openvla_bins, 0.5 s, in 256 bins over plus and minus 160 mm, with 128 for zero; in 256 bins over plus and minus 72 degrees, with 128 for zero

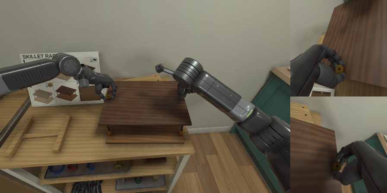R 166 -1 637, -1 72 69, 49 -60 63, 18, tips 13 29 124, 24 63 125, 6 61 125, -10 41 57, -21 40 52. L -169 0 636, 0 72 69, -81 40 -42, 17, tips 16 -32 124, 24 -64 125, 6 -64 125, -10 -41 57, -22 -41 52. Base. Head 0 44. Camera 1133, 0 -72 -69

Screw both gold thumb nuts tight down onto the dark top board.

127 128 128 128 176 174 7 129 131 127 128 127 128 128 127 127 128 129 127 128 128 128 128 127 128 128 167 166 6 128 131 130 128 126 129 128 126 129 127 127 127 128 128 128 128 128 128 128 128
